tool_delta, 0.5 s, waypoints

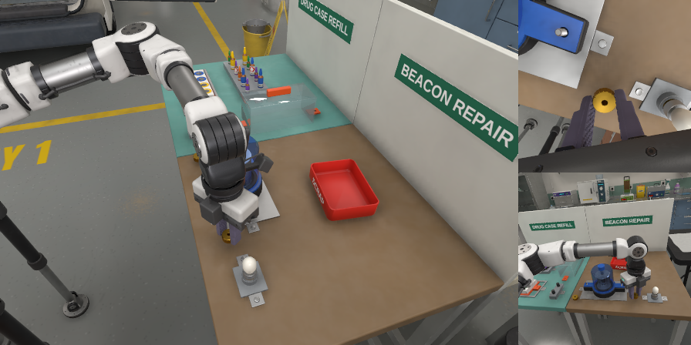R -54 503 378, 0 100 1, 78 0 -62, 25. Camera 1322, 1 68 74, 100 -1 0

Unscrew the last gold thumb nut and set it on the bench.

R500500519500500504515
